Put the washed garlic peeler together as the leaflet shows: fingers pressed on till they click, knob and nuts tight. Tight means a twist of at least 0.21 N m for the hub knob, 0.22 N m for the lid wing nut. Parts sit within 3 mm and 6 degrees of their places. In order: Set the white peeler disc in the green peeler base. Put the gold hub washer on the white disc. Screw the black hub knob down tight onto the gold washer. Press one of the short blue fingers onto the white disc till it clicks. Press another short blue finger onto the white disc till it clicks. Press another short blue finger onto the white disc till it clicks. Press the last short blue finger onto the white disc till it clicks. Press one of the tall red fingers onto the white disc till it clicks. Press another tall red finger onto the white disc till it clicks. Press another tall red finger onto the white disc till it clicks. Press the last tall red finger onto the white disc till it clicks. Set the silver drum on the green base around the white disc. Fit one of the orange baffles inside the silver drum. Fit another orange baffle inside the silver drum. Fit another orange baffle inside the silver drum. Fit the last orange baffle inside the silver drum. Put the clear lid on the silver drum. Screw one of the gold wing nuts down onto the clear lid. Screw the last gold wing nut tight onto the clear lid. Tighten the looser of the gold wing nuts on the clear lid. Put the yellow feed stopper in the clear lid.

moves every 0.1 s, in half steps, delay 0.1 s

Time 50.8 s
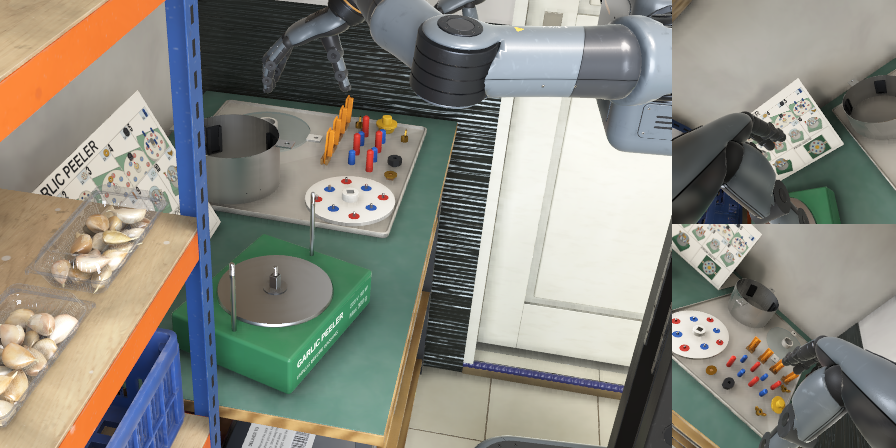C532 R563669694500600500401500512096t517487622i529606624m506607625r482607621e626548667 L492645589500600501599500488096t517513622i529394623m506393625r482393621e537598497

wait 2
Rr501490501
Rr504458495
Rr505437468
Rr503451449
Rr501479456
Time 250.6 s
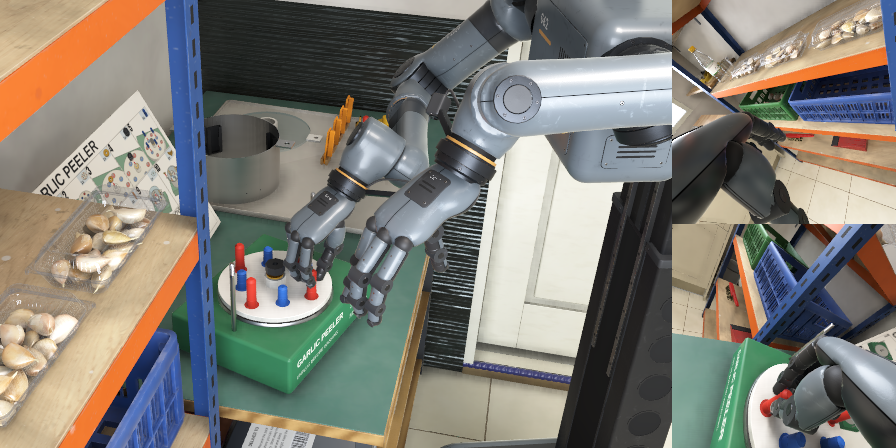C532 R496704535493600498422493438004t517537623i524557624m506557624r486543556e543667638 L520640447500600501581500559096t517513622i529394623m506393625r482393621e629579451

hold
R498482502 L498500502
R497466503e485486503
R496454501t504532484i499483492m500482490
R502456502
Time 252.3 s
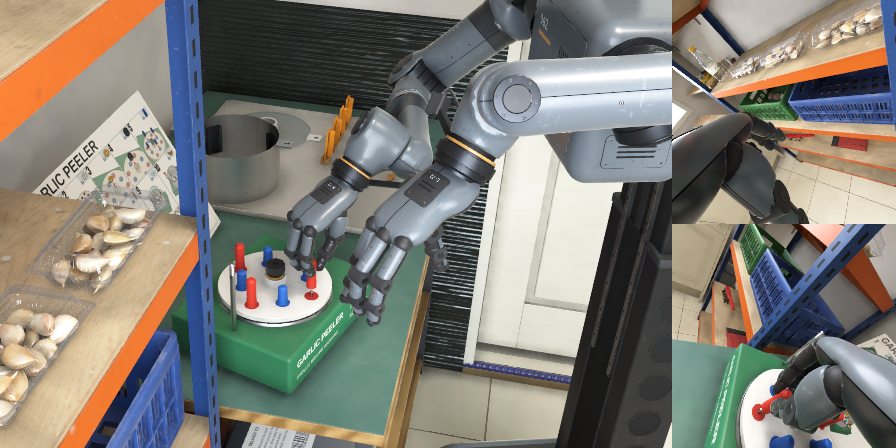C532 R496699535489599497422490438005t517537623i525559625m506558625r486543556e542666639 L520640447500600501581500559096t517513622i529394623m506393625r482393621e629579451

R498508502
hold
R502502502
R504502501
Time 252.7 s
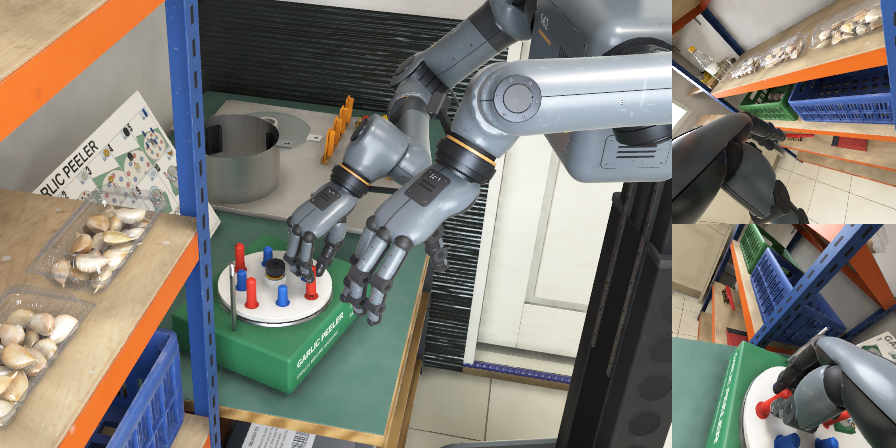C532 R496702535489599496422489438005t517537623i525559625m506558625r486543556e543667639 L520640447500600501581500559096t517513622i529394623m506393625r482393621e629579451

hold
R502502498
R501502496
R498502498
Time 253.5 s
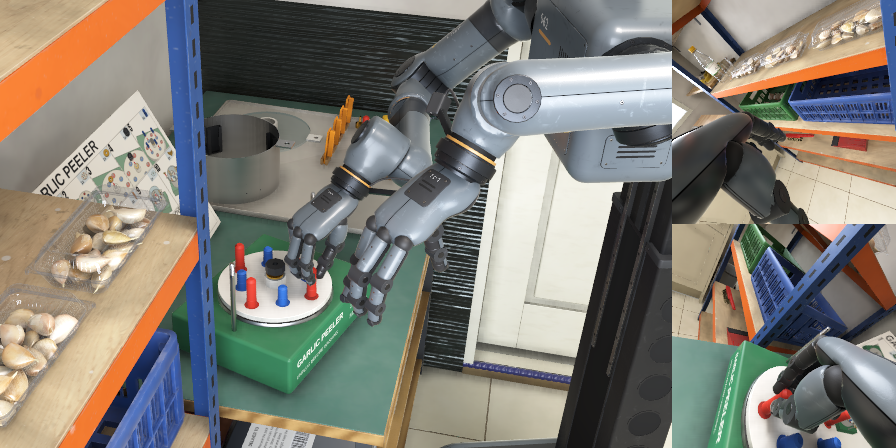C532 R496702535489599496422489438005t517537623i525559625m506558625r486543556e544667639 L520640447500600501581500559096t517513622i529394623m506393625r482393621e629579451

R500504500
R500512500
R500518500
R500524502t503525489i499487495m500486493
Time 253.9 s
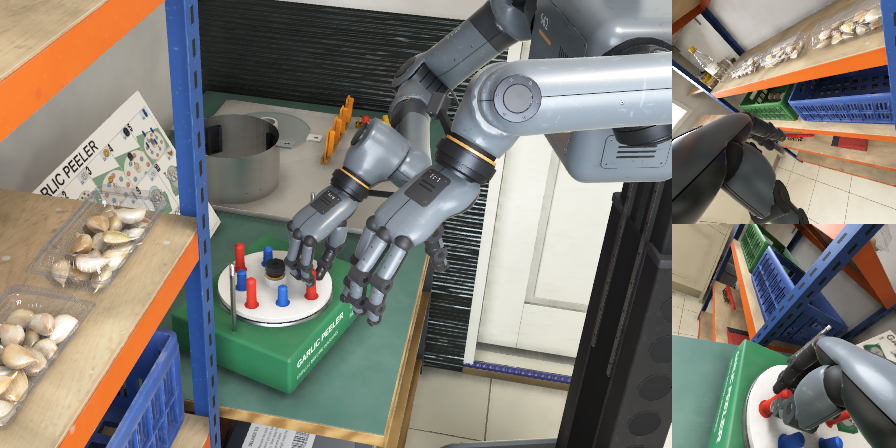C532 R496703535489599496422489438005t517537623i525559625m506558625r486543556e544668639 L520640447500600501581500559096t517513622i529394623m506393625r482393621e629579451

R500530502t503528487i499485494m500484492
R500532502t504531485i499484493m500483491
Rt504532484i499483493
R496530501
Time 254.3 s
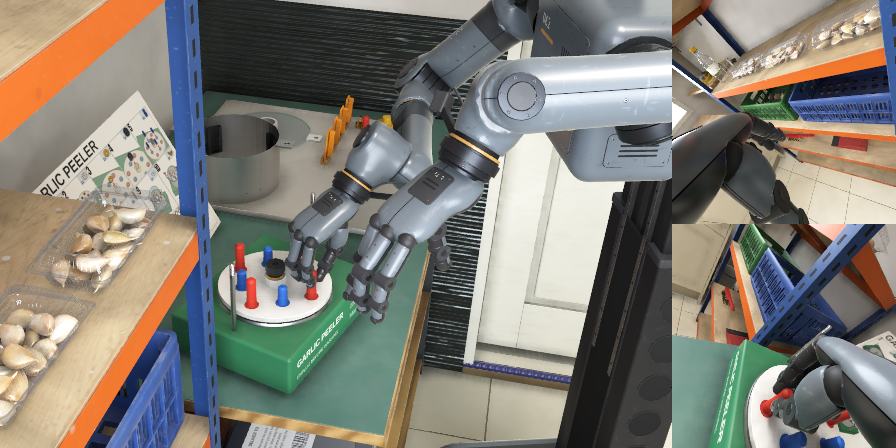C532 R497704535488599495422487438004t517537623i524558624m506558624r486543556e545668639 L521639447499600500581500559096t517513622i529394623m506393625r482393621e629579451

hold
R495530503
R497530505
R499530506
R499530504
R502530502
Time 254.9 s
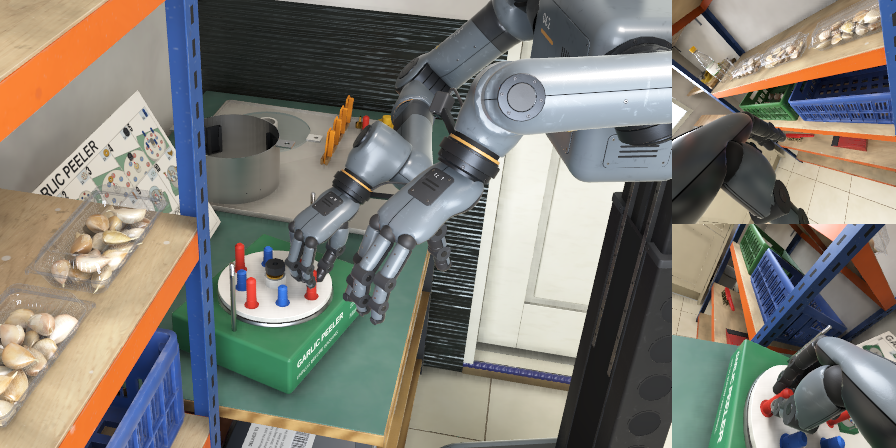C532 R497704535488599495422487438004t517538623i525558624m506558624r486543556e545668639 L521640447499600501581500559096t517513622i529394623m506393625r482393621e629579451

R502530500 L494502499
R500530498
R498530498
R497530497
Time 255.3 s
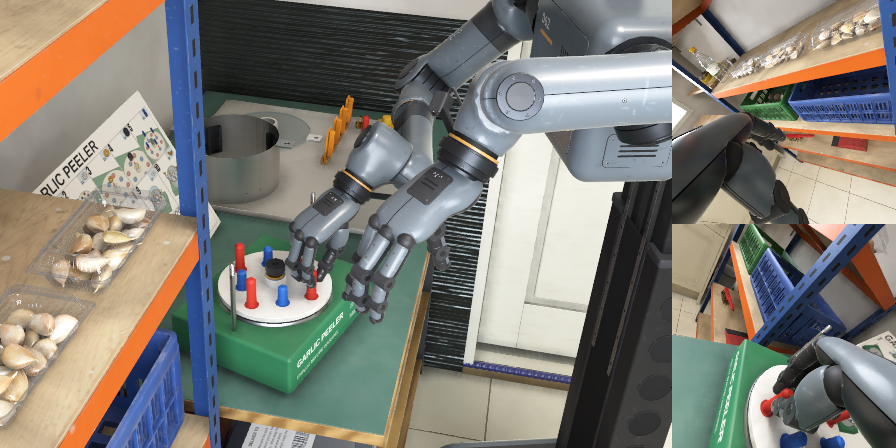C532 R497704535487599495422487438004t517538623i525558624m506558624r486543556e545668639 L521639447499600500581500559096t517513622i529394623m506393625r482393621e629579451

hold
R496530499
R498528502
R498522502
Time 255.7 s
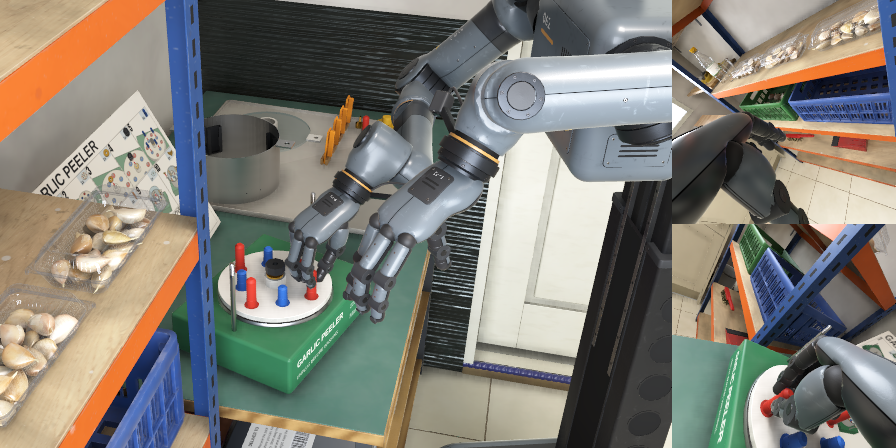C532 R497704535488599495422487438004t517538623i524558624m506558624r486543556e545668639 L521639448499600500581500559096t517513622i529394623m506393625r482393621e629579451

R498512502
R498504502e494492501
R498496500
hold
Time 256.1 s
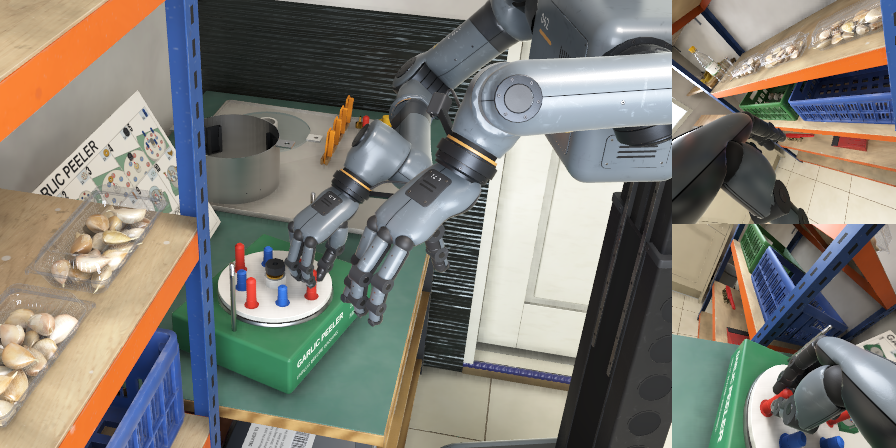C532 R497704535489599497422489438004t517538623i525558624m506558625r486543556e544667639 L520640447500600501581500559096t517513622i529394623m506393625r482393621e629579451

R500496502t504529486i499484494m500484492 L500500502
Rt504531485i499484493m500483491
Rt504532484i499483492m500482490
hold
R498494502
R498492502
hold
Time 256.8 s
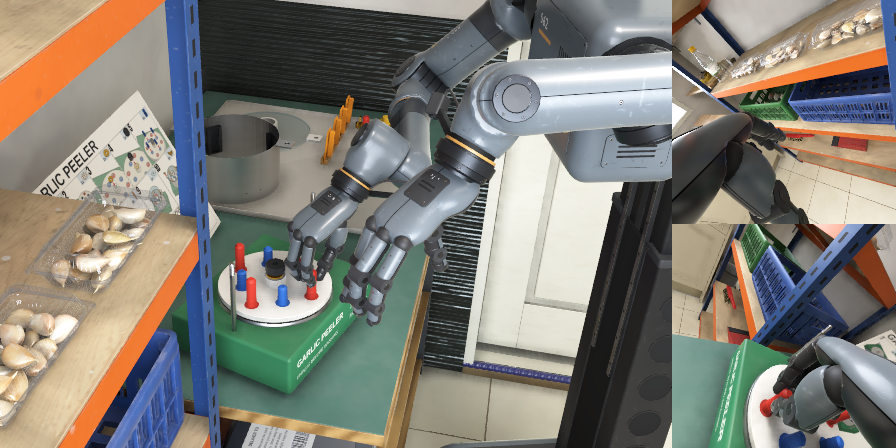C532 R497704535490599497422490438004t517537623i525558624m506558625r486543556e544667639 L520640447500600501581500559096t517513622i529394623m506393625r482393621e629579451

hold
Rt502517494i499491497m500491496
Rt500501500i500500501m500499500
R500492502t500499500i500501500m500501500
Rt500499499i500501499m500502499
R500496500t500499499i500501499m500502499 L502500500
Rt500499500i500502500m500503500
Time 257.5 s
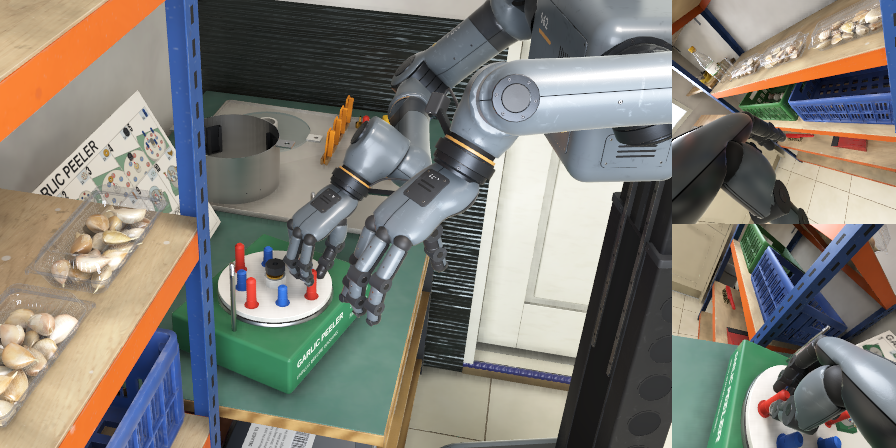C532 R496703535489599496422489438009t517535623i525561625m506560625r486543556e544667639 L520640447500600501581500559096t517513622i529394623m506393625r482393621e628579451

Rt500492500i501507500m500507500r500499504
Rr500499505
Rt500495500i500503500r500499505
Rm500501500r500499506
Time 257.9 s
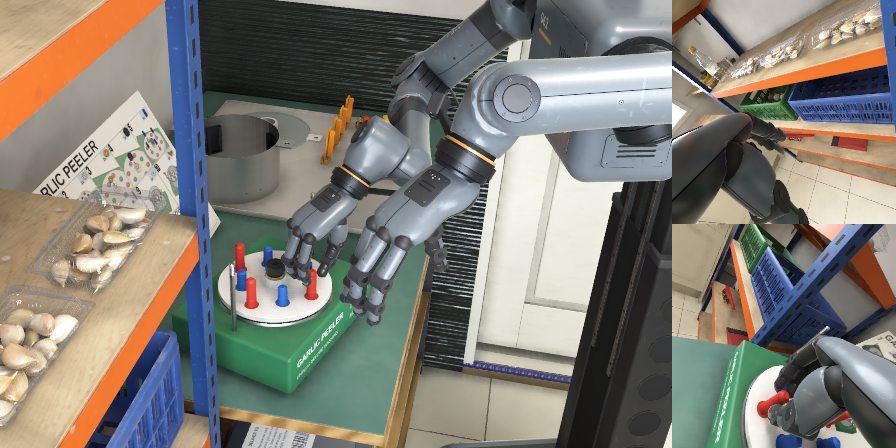C532 R496702535489599496422489438023t517528623i525567624m506567624r487541560e544667639 L520640447500600501581500559096t517513622i529394623m506393625r482393621e629579451

Rr500499505
Rr500499504
R500484502
R499460504500502500500r500500501
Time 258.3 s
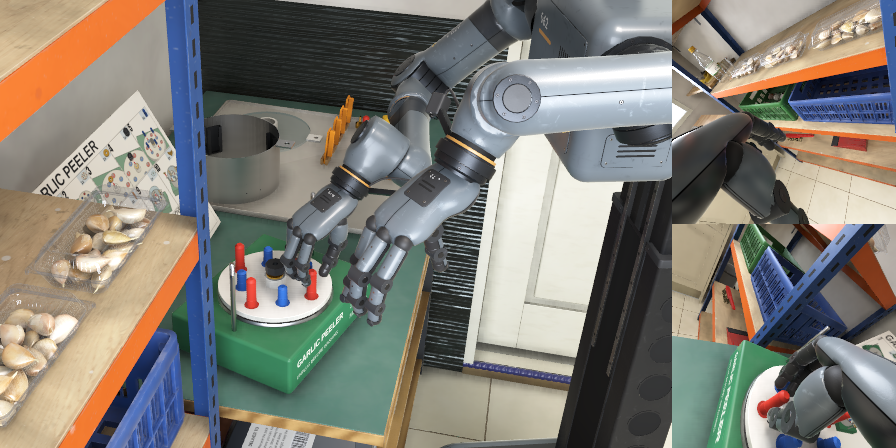C532 R496702535489599497422489438024t517527623i525567625m506567624r487540566e543667639 L520640447500600501581500559096t517513622i529394623m506393625r482393621e629579451

R493440523500510500500
R481430557500520498500
R474430582500528498500
R471434594500534498500e503478544
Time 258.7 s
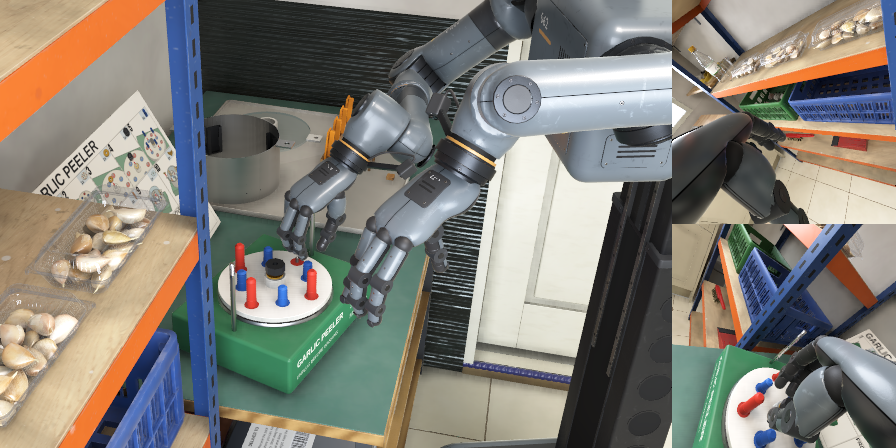C532 R493689543489599497416490447023t517527623i525567625m506567624r487540567e543664645 L520640447500600501581500559096t517513622i529394623m506393625r482393621e629579451

R470442600500536498500
R467452603502538498500
R468468608503540497500
R473490613501542496500
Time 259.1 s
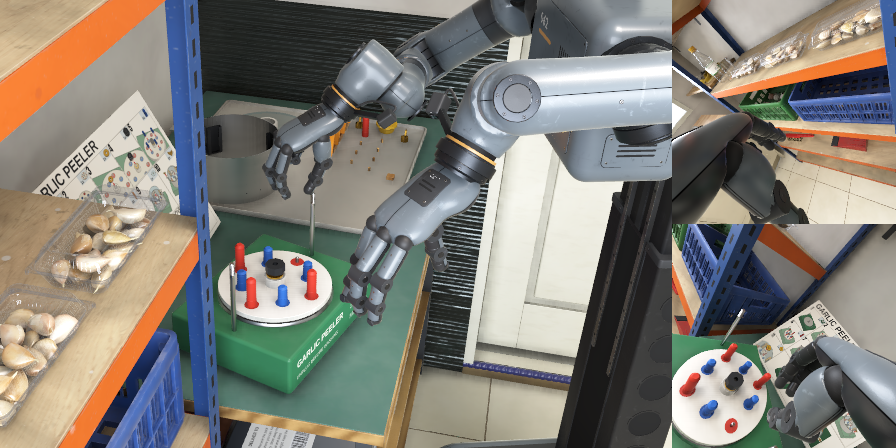C532 R487677566490600500404491472023t517527623i525567625m506567624r487540567e546660654 L520640447500600501581500559096t517513622i529394623m506393625r482393621e629579451

R476506618500542498500
R479516620500542498500e546492551
R486520620500544498500e548490550
R492520619500544498500e552492544
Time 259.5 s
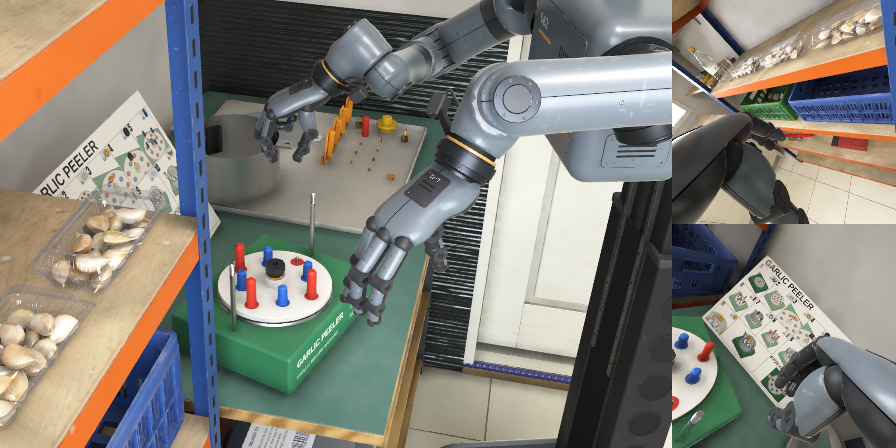C532 R482678592493600502400493504023t517527623i525567625m506567624r487540567e556659666 L520640447500600501581500559096t517513622i529394623m506393625r482393621e629579451

R496522618500542498500e554492541
R503524617500542498500e555492537
R509524619500542498500e558492533
R515526618500542498500e561492530
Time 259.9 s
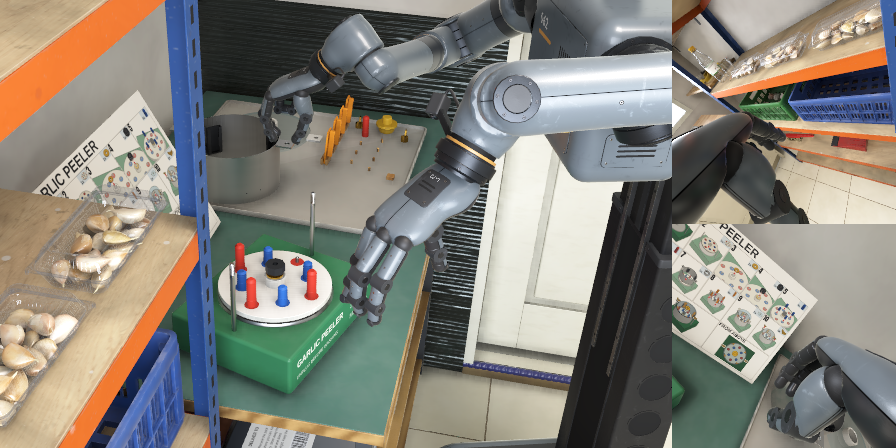C532 R482682615495600503405494532023t517527623i525567625m506567624r487540567e566658672 L520640447500600501581500559096t517513622i529394623m506393625r482393621e629579451

R521528617500542498500e562492526
R526528614498540498500e563492522
R528528613498540500500e562492518
R533530612500540500500e561492513
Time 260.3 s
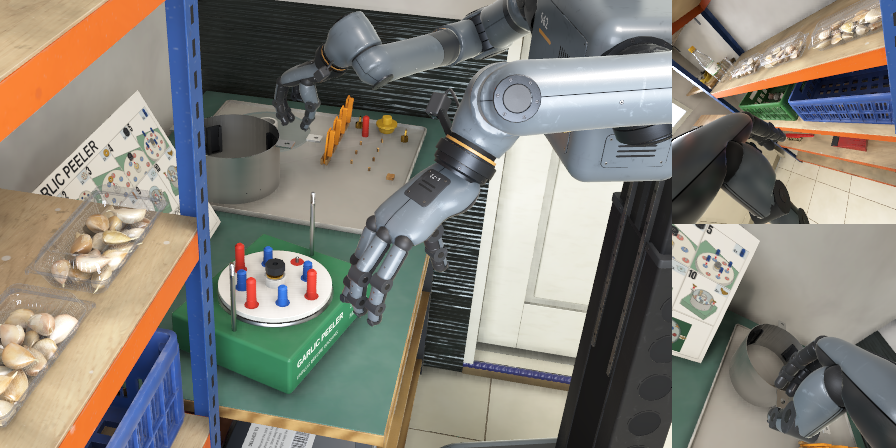C532 R486688640497600503420496559023t517527623i525567625m506567624r487540567e580656678 L520640447500600501581500559096t517513622i529394623m506393625r482393621e629579451

R539530611500538498500
R544530608500538498500
R546530606500538500500
R548532607500538500500e553496500
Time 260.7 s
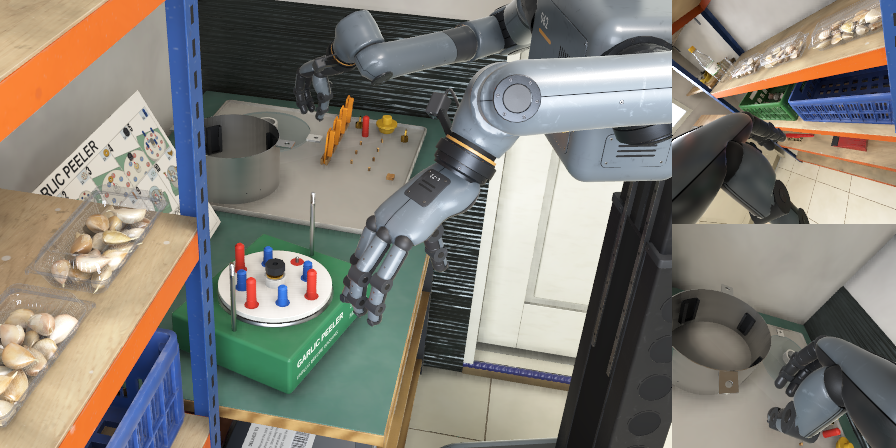C532 R494694665499600502440497580023t517527623i525567625m506567624r487540567e593655680 L520640447500600501581500559096t517513622i529394623m506393625r482393621e629579451

R550532605498536498500e548494498
R553532604498536498500e544498495
R555532602500536500500e541502493
R555532602500534500500e537502492
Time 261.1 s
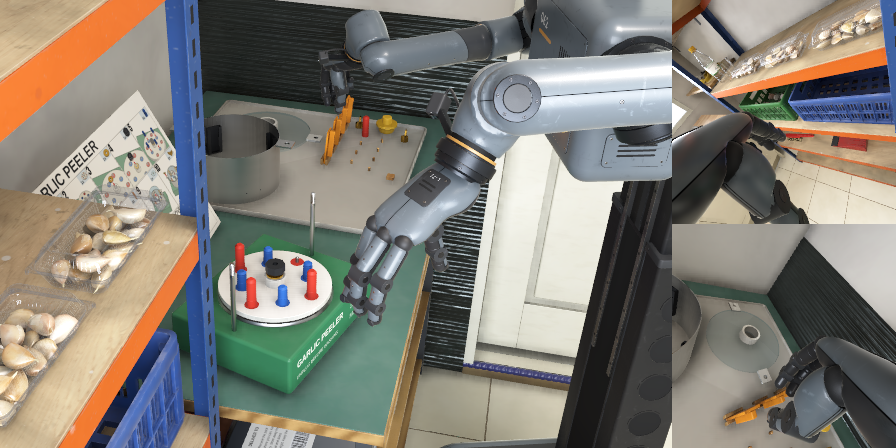C532 R505701688500600501465499594023t517527623i525567625m506567624r487540567e605654680 L520640447500600501581500559096t517513622i529394623m506393625r482393621e629579451

R556530600500534500500e528502492
R556530596500534500500e522502493
R546532578500528500500e514504493
R528534547500516500500
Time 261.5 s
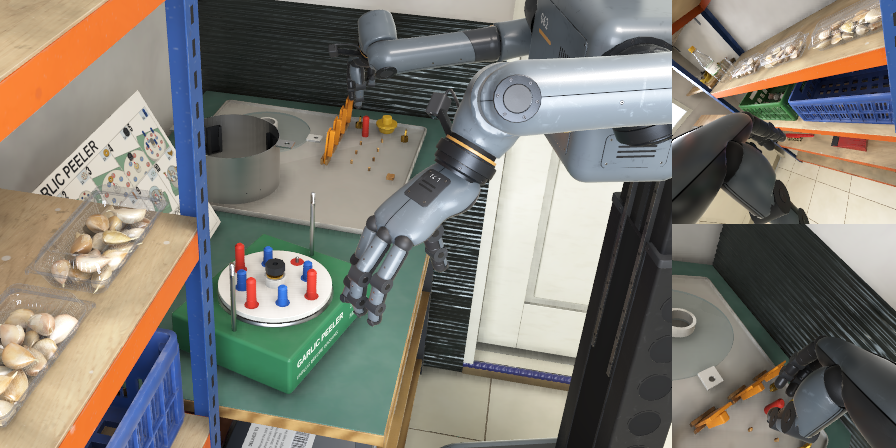C532 R519709713500600500493500600023t517527623i525567625m506567624r487540567e612655677 L520640447500600501581500559096t517513622i529394623m506393625r482393621e629579451

R512528521500508500500
R503516505
hold
R500500500
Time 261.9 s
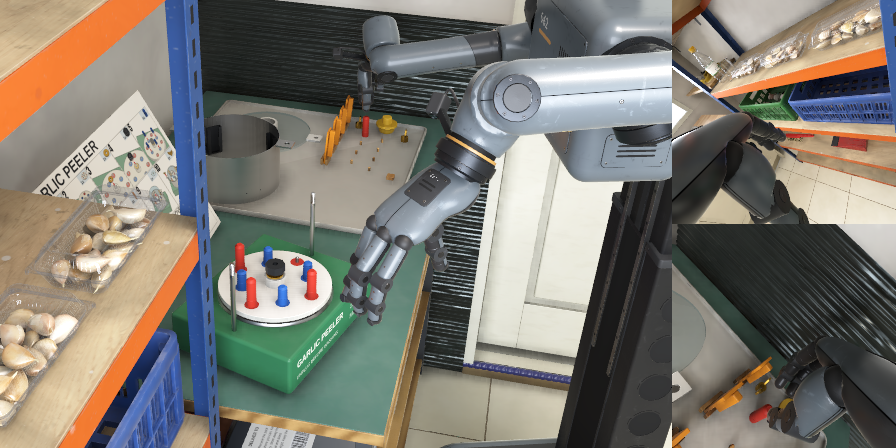C532 R522714717500600499499501600023t517527623i525567625m506567624r487540567e612656677 L520640447500600501581500559096t517513622i529394623m506393625r482393621e629579451

hold
hold
R500522498
R503542497502500498500
R503548497
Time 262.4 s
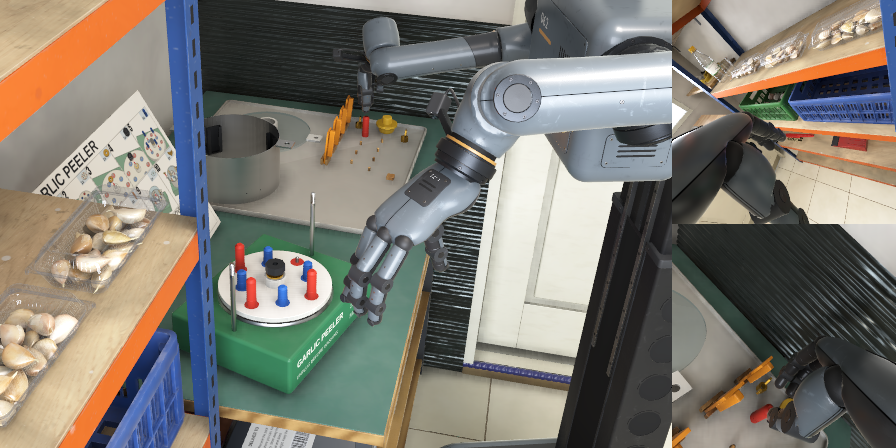C532 R522716717500600500499500600023t517527623i525567625m506567624r487540567e612656676 L520640447500600501581500559096t517513622i529394623m506393625r482393621e629579451

R500542498
R500526498
hold
hold
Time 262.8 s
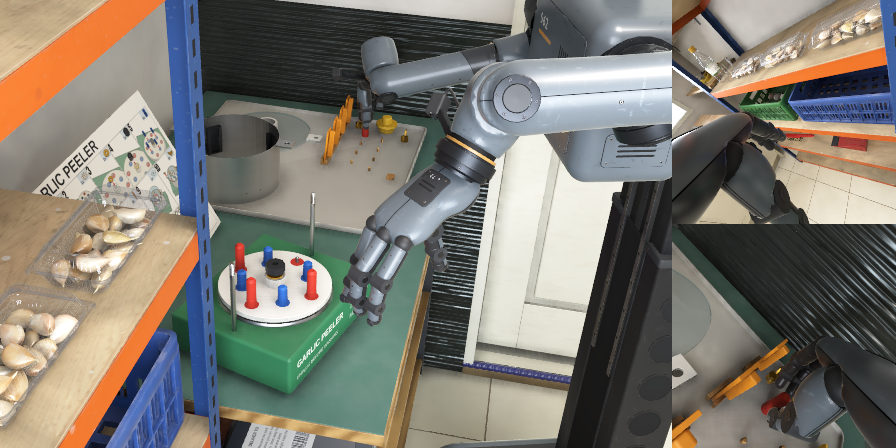C532 R522724717500600500499500600023t517527623i525567625m506567624r487540567e611659675 L520640447500600501581500559096t517513622i529394623m506393625r482393621e629579451

hold
Rt500503500i500495500m500495500
hold
Rt500503501i500495500m500495500
Rt499503501i500495500m500495500
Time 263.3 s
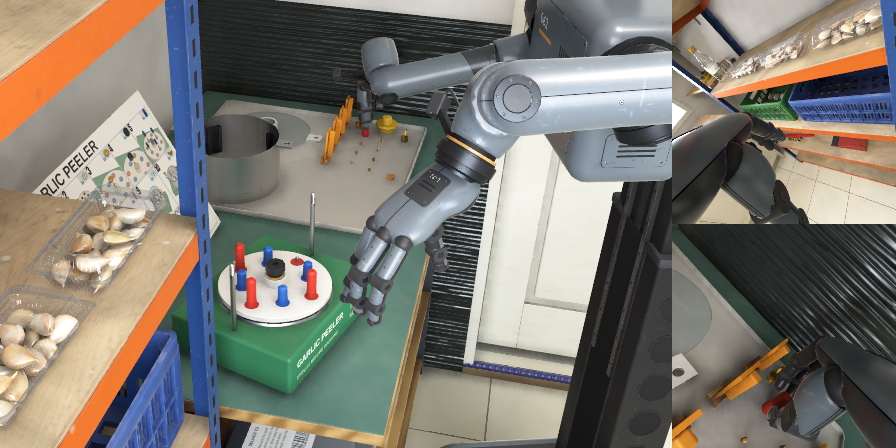C532 R522724717500600501499499600017t517529623i525563625m506563624r487540567e611659674 L520640447500600501581500559096t517513622i529394623m506393625r482393621e629579451

Rt499503500i500495500m500495500
Rt500505500i499495500m500495500
Rt500506500i499494500m500495500
Rt500501500i500498500m500499500
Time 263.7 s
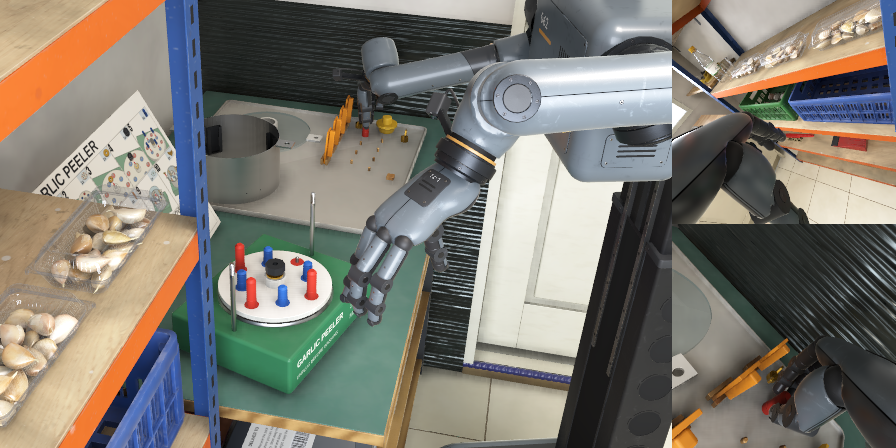C532 R522724717500600501499499600010t516532624i524558625m506558625r487540567e611659674 L520640447500600501581500559096t517513622i529394623m506393625r482393621e629579451

Rt502514495i499493497m500495497r500500499
Rt504528488i499487494m500489493r500500497
Rt505536482i499482491m500484491
Rt505533484r500500497
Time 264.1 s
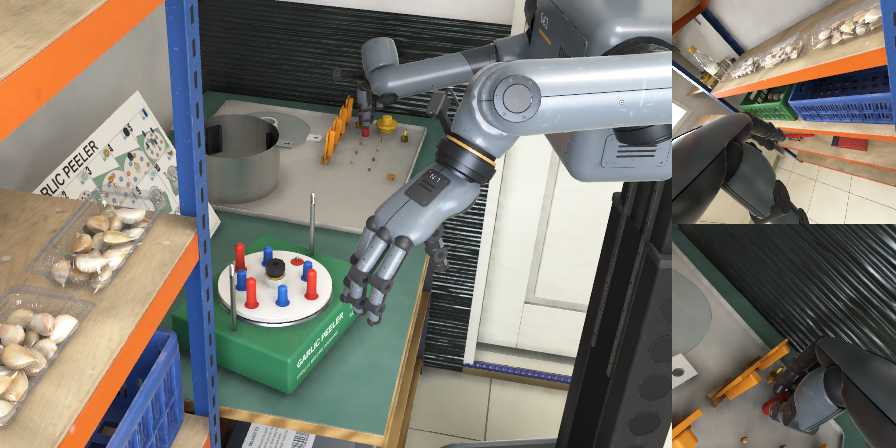C532 R522724717500600501499499600005t517534623i524557625m506556624r487540565e611659675 L520640447500600501581500559096t517513622i529394623m506393625r482393621e629579451

R500484500t505533484i498480491m500484491r500500497e505490507
R500458500r500500497e508482512
R493430492500496500500r500500497e510478512
R483408476500490500500e505476515
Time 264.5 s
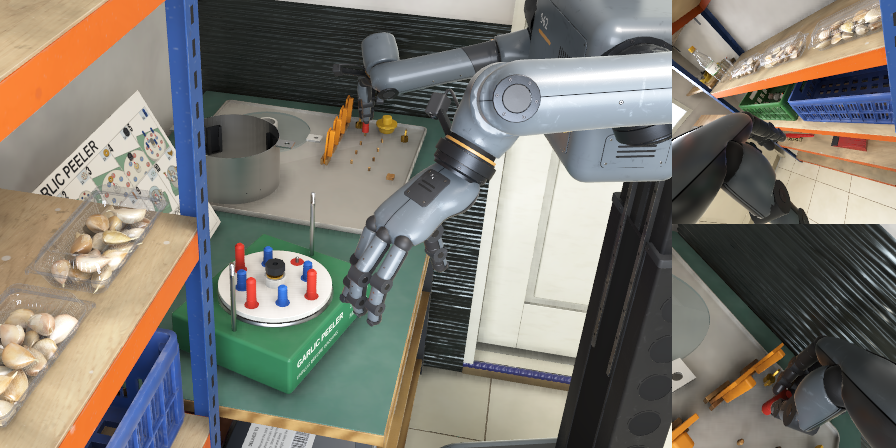C532 R522720717500600501499499600004t516536623i524557625m506556624r487540561e611657676 L520640447500600501581500559096t517513622i529394623m506393625r482393621e629579451

R465406453500482500500r500501497e494478517
R450422431500474498500e480484516
R437442414500468498500e468490515
R432460407500464500500r500501499e460494514
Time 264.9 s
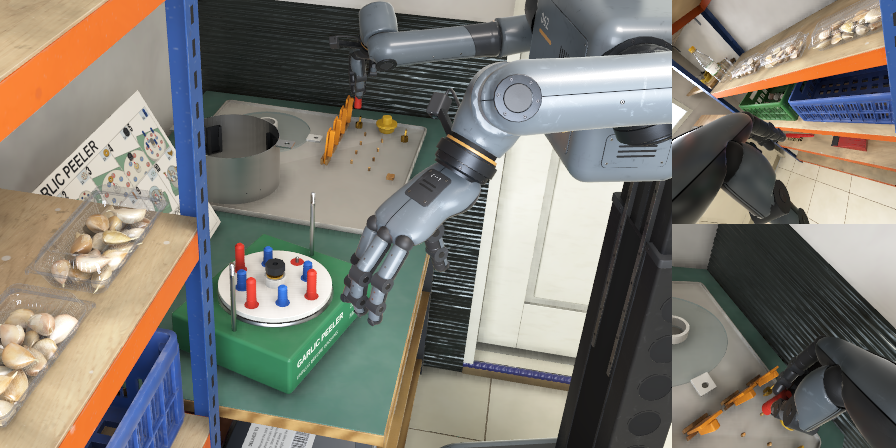C532 R515701707500600501486499599004t516536623i524557625m506556624r487541558e610653679 L521640447500600501581500559096t517513622i529394623m506393625r482393621e629579451

R433468403500462500500e455496510
R436472400502462500500e451496510
R439472396502462502500e447496507
R439474394500460502500e444498504
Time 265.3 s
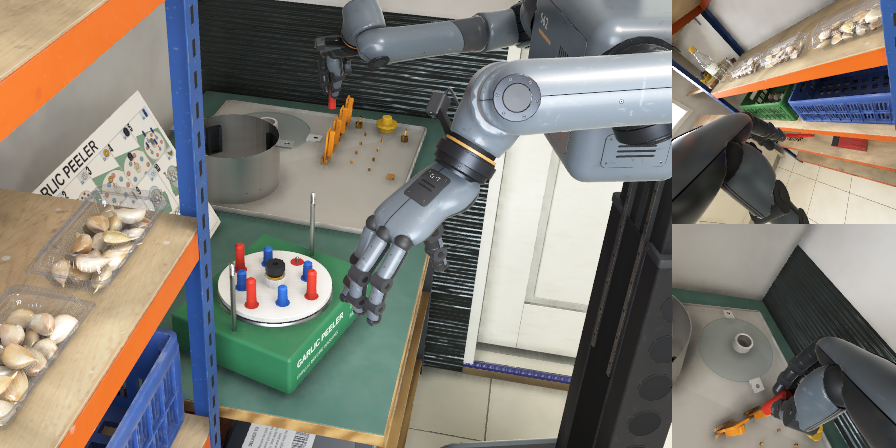C532 R499693683500600503456497590004t516536623i524557625m506556624r487542557e597651682 L520640447500600500581500559096t517513622i529394623m506393625r482393621e629579451

R444474393500460500500e442498502
R448474392500460500500e441502497
R455476388500458502500e442502493
R462478385500458502500e445506490
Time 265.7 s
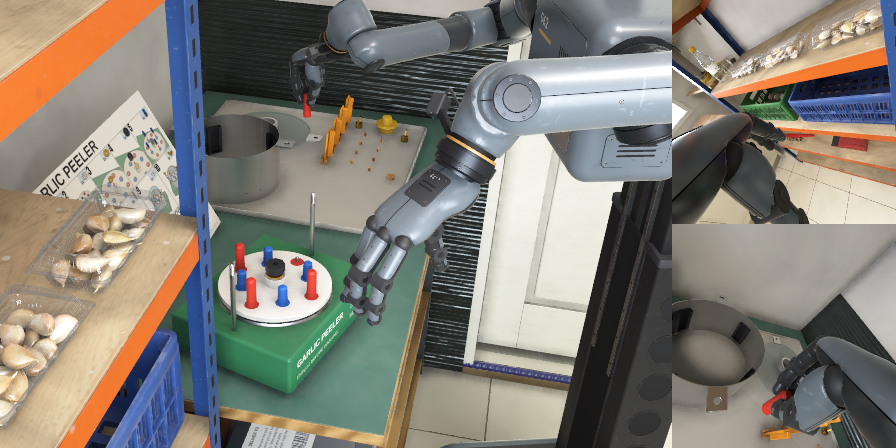C532 R487687659498600504431496572004t516536623i524557625m506556624r487542557e584651682 L520640447500600500581500559096t517513622i529394623m506393625r482393621e629579451

R468480384500458502500e444506486
R475482380498458502500e446508484
R484482378498456502500
R490484377500456502500
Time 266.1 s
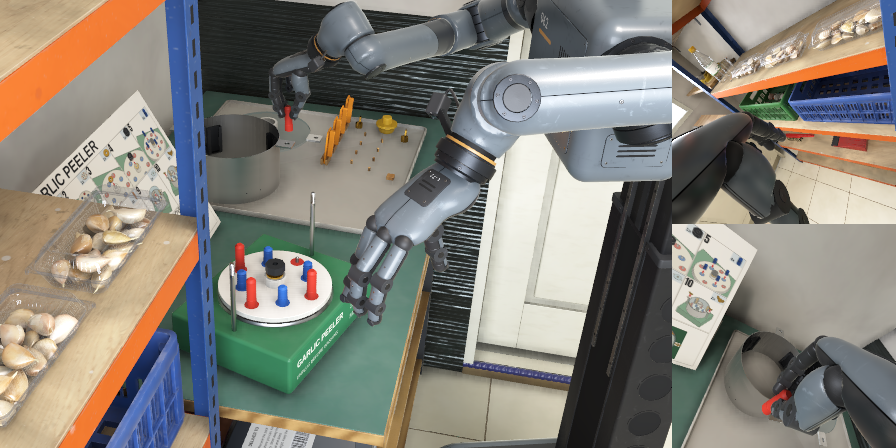C532 R481683636497600503413495550004t516536623i524557625m506556624r487542557e574652679 L520640447500600500581500559096t517513622i529394623m506393625r482393621e629579451

R497486376500458502500
R503488378498458502500
R508490379498458502500e452510467
R513490378500458502500e449508462
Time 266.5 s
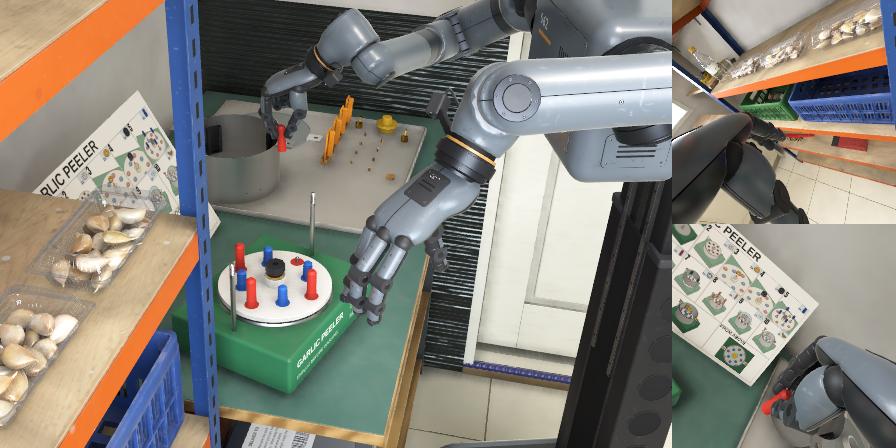C532 R480680609495600503402494519004t516536623i524557625m506556624r487542557e562656672 L520640447500600500581500559096t517513622i529394623m506393625r482393621e629579451

R517492379500458502500e452512457 L500500500
R523494378498460502500e455514453
R527496379498460502500e456512449
R528500381498460500500e458512448
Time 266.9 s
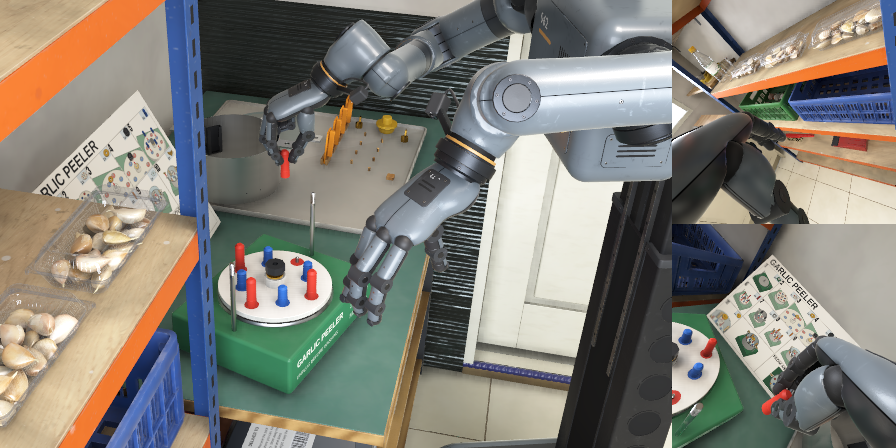C532 R484678582493600501401493488004t516536623i524557625m506556624r487542557e551658663 L520640447500600500581500559096t517513622i529394623m506393625r482393621e629579451

R525520397498466500500e470514452
R519546422498474502500
R512558456498484502500
R506556483498494500500
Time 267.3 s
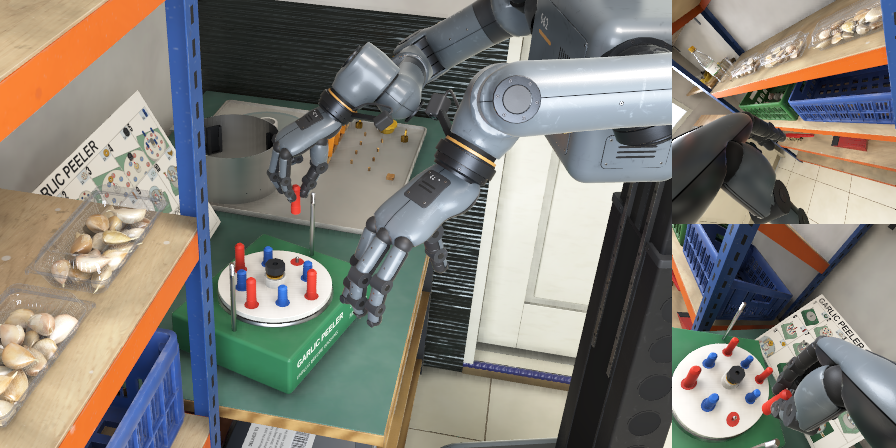C532 R489685558492600499408492462004t516536623i524557625m506556624r487542557e545662652 L520640447500600501581500559096t517513622i529394623m506393625r482393621e629579451

R502542498t505532485i498479490r500501499
R500522502
R500508502
hold
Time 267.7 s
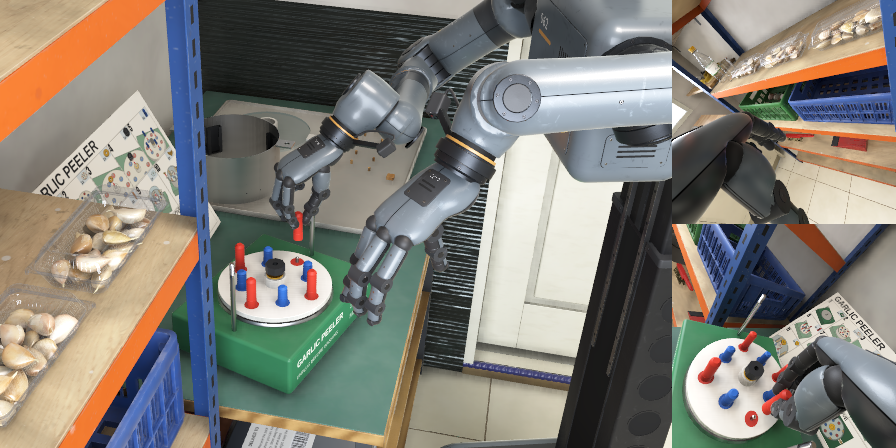C532 R490692558492600498408492461004t516536623i524557625m506556624r486543556e547664652 L520640447500600501581500559096t517513622i529394623m506393625r482393621e629579451

hold
hold
R500518502500500502500
R500538502499500504500
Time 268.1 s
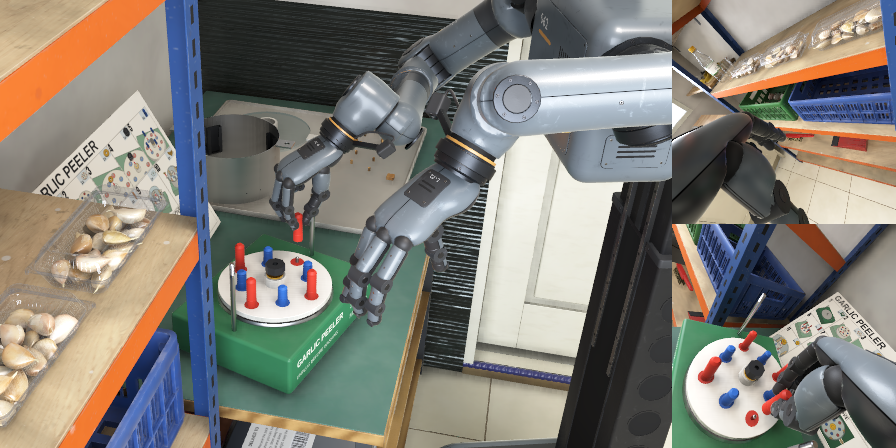C532 R489692558492600498408492461004t516536623i524557625m506556624r486543556e547664652 L520640447500600501581500559096t517513622i529394623m506393625r482393621e629579451

R500540500
R500534500
R500526500
R502520500
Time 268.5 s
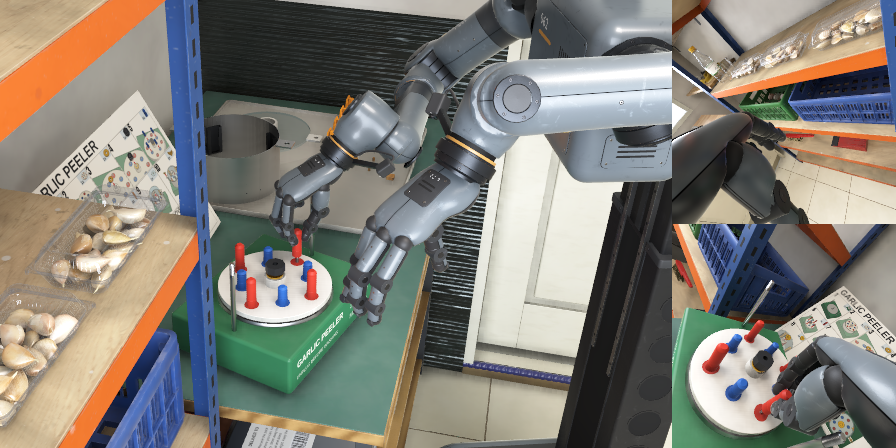C532 R489701558491600498408491461004t516536623i524557625m506556624r486543556e550666652 L520640447500600501581500559096t517513622i529394623m506393625r482393621e629579451

R502518500
R500520502502500502500e502498502
R500522502
R500528502500500498500
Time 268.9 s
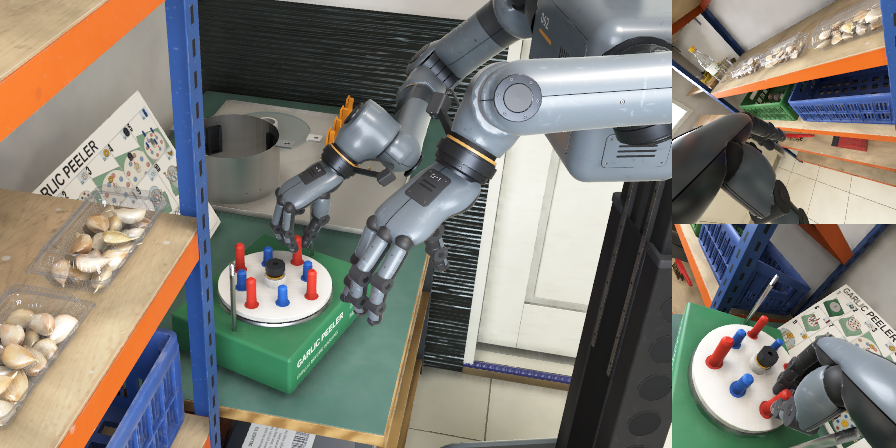C532 R490704558489599498409489461004t516536623i524557625m506556624r486543556e551666652 L521640447499600501581500559096t517513622i529394623m506393625r482393621e629579451

R500530502
Rt505533484i498481492
R500520502
R500510502
